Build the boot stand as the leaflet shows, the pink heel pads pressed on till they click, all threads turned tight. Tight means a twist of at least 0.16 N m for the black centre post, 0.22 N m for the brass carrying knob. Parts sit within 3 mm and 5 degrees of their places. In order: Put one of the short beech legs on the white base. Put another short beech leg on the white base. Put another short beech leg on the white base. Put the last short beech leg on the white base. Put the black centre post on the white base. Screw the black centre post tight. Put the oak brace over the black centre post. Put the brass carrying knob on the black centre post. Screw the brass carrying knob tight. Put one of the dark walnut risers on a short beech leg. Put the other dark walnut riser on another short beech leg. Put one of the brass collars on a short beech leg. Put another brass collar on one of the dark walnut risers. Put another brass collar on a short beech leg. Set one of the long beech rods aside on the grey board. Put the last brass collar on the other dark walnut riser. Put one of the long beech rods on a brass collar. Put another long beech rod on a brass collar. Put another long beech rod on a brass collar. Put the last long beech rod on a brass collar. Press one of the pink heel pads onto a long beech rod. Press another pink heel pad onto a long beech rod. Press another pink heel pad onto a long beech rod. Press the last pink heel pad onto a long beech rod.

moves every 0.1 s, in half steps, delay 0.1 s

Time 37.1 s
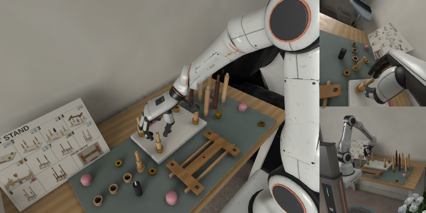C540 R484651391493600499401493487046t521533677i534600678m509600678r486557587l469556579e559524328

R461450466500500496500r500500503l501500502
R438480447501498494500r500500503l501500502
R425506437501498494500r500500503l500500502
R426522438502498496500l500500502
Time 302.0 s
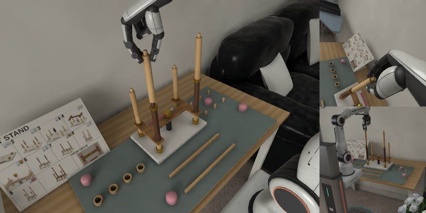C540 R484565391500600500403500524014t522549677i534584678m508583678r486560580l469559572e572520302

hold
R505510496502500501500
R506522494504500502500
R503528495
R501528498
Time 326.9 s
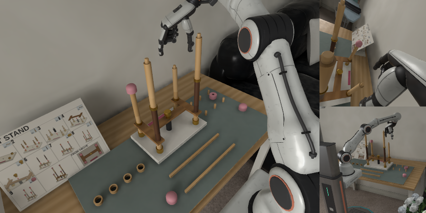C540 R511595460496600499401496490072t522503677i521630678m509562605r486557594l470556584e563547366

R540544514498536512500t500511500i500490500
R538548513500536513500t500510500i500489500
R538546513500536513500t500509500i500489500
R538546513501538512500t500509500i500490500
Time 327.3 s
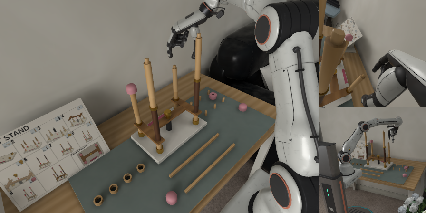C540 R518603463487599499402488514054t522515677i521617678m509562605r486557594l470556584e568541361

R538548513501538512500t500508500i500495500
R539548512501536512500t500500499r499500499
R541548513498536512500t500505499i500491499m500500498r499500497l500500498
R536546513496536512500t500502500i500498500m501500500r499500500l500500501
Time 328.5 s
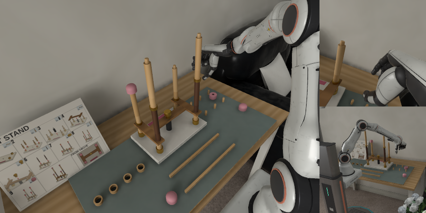C540 R542636475460591507453473584037t522526677i522607678m509562605r486557594l469556585e578537356

R538548513490534515500
R537548515488534514500
R536548513488534514500
R535548512488532514500
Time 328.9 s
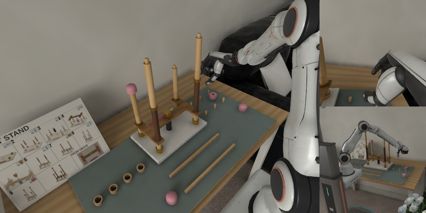C540 R550647479452587509478478595037t522526676i522607678m509562605r486557594l469556585e581541360

R538548513486532513500
R537548515486532513500
R535548514488532514500
R534548513488532514500
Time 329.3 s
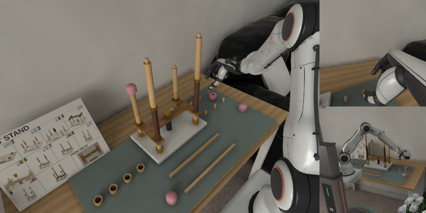C540 R558658482444582513504487599037t522526676i522607678m509562605r486557594l469556585e583545364

R534550513486532513500
R532556512487530511500
R527556510491524509500
R514546503497514505500
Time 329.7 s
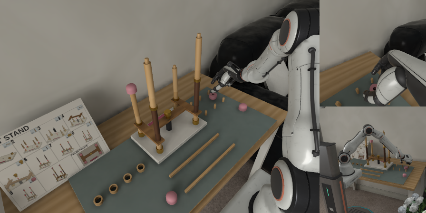C540 R564668485440578517524498597037t522526676i522607678m509562605r486557594l469556585e585550368

R504530500499508502500
R501514498
R499500497501500498500
hold
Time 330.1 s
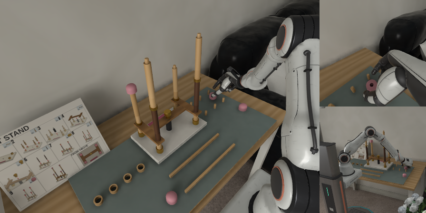C540 R566675486438576519531501595037t522526676i522607678m509562605r486557594l469556585e586553372

hold
R500510500501500498500
R499522502
R499532502501500498500
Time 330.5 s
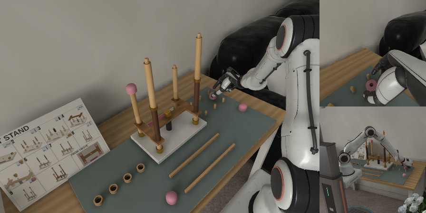C540 R566677487439577519530500595037t522526676i522607678m509562605r486557594l469556585e586555373

R500536500
R501532498
R501524498
R501510498
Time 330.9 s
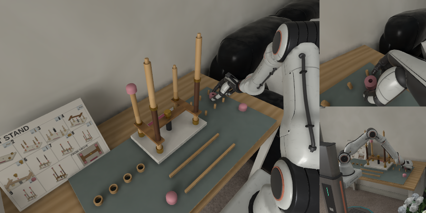C540 R566685487439577519530500595037t522526676i522607678m509562605r486557594l469556585e586560376

hold
hold
Rt500503500i500498500
Rt500506500i500495500
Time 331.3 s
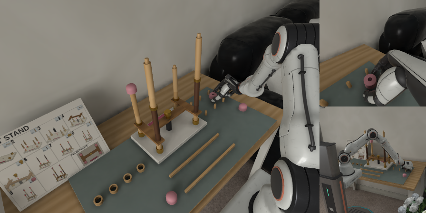C540 R567686487440577520530500595037t522526676i522607678m509562605r486557594l469556585e586560376

hold
Rt500505500i500496500
Rt500504500i500496500
Rt500504500i500496500
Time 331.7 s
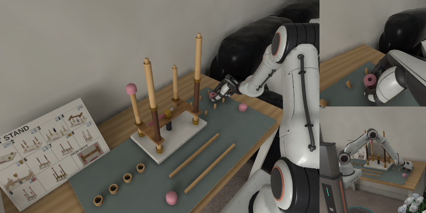C540 R566686487440577520530500595028t522532677i522602678m509562605r486557594l469556585e586560376

Rt500504500i499496500
R499498497t500504500i499496500
Rt500499500i500495500
Rt500503499i501496499l501500499
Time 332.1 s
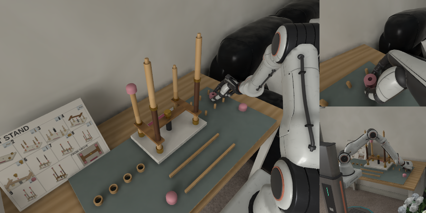C540 R566686487440577520530500595023t522535677i521598678m509562605r486557594l469556585e586560376

Rt500510498i501490498m500500496r500501497l501500497
Rt501518496i501485496r500500496l501501496
R499494497t501518496m500500495r500500496
R499480497t501518496i502484496m500500495r500500496l501501496
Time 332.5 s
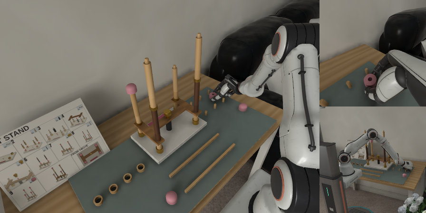C540 R566686487440577520530500595021t521537676i521596678m509562601r486557590l470557581e586560376

R501462498i503483496r500500496
R501438498t502517496m500500496r500501496l500501497
R499418497m500500496r500501496l500501497
R499402497
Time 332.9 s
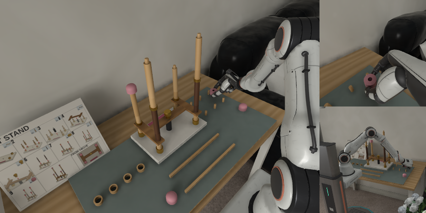C540 R567673487440577520531499595021t521537676i522596678m509562595r486558585l470558577e585552371

R499394497m500500496r500501496l500501497
R499390497
R499392497498498499500m500501497r500501497l500501497
R500390496499498497500m500502498r499502498
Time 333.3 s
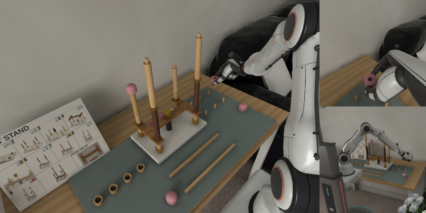C540 R566653487440577520531499595021t521537676i522596678m509562591r486558582l469559574e583544363

R501392489498498495500
R504408475498496483500
R508424464496492473500m500500499r500502499
R508446455497492467500
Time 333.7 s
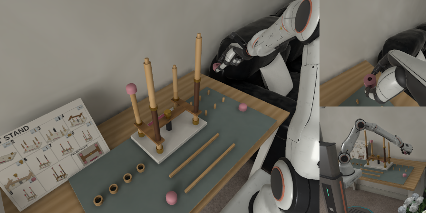C540 R568630482449584518529497596022t521537676i522596678m509564590r486560580l469559572e580532347

R510468451498492465500
R510482451496490464500
R510488451496490461500
R509494453496492464500
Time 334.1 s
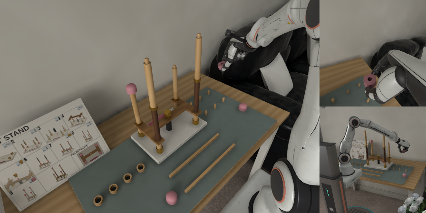C540 R572626472472595515522491597021t521537676i522596678m509564589r486561579l469559572e576526335

R511496454495492466500
R510500456495492466500
R509500457495494468500
R508498459496494469500
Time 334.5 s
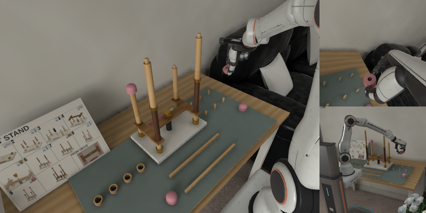C540 R575626462495599512514489598021t521537676i522596678m509564589r486561579l469559572e573523327

R510498460496494469500
R509500457495496468500
R508500455494496465500
R509500453493494462500
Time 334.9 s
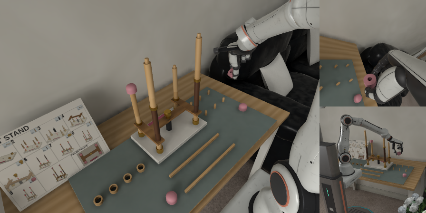C540 R578626453518598510508489599021t521537676i522596678m509564589r486561579l469559572e571522319

R511502454493496462500
R511502454493496462500
R510502451493496462500
R510504451493496462500
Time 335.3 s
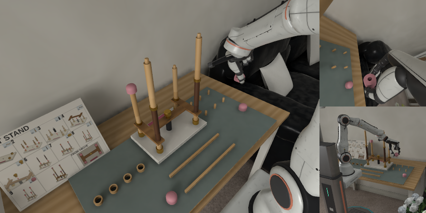C540 R581626444541591507503491600021t521537676i522596678m509564589r486561579l469559572e571521315

R512508452493498462500
R512514452493498462500t503517496
R512524452492498464500
R513536455492498464500
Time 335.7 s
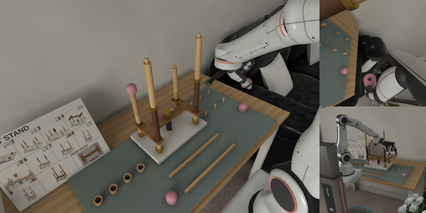C540 R586628432566575505498496600022t522537676i522596678m509564589r486561579l469559572e569521312

R512558461493498467500
R508576468493498474500
R505586482
R501586494498500495500
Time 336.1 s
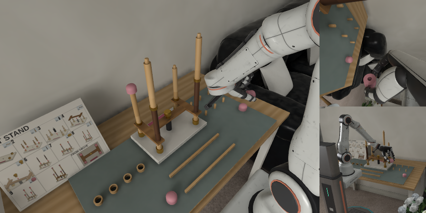C540 R588643425579561503496500600021t523537676i522596678m509564589r486561579l469559572e565523324

R501588498
R501586498
R501584498
R499584497
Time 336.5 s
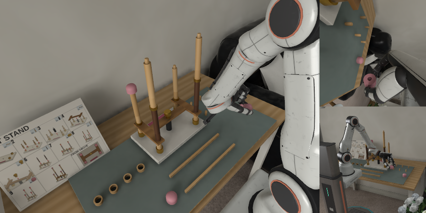C540 R588662425580560502497501600021t523537676i522596678m509564589r486561579l469559572e559530341

R499582497
R500576500
R500558500
R501540498
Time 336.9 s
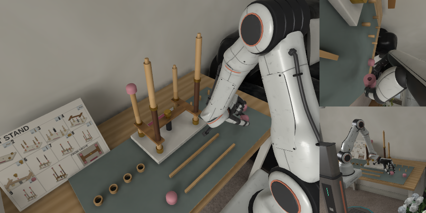C540 R588678425580560502497501600021t523537676i522596678m509564589r486561579l469559572e555537353

R499518497
hold
R501498498
hold
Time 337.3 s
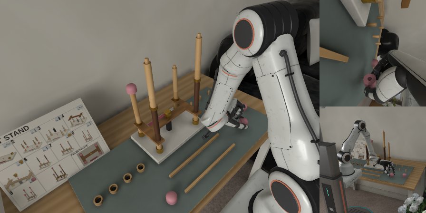C540 R588681425580560502497500600021t523537676i522596678m509564589r486561579l469559572e553541357

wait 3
R500500500
hold
Rt500517496
hold
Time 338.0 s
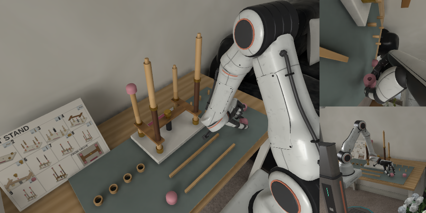C540 R588682425580561502497500600021t523537676i522596678m509564589r486561579l469559572e553541357

hold
R501504498
R501510498
R501512498
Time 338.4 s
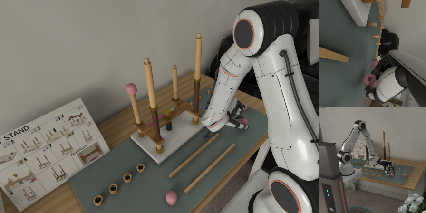C540 R588682425580561502497500600021t521537676i522596678m509564589r486561579l469559572e553541358

R500510500
hold
hold
R501498498
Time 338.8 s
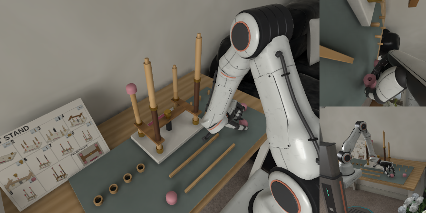C540 R588684425580560502497500600021t521537676i522596678m509564589r486561579l469559572e552543360

hold
Rt501513497i501487497
R501500498500498500500t500504499i500496499
R501500498500496500500t500499500i500501500
R501498498500496500500t500499500
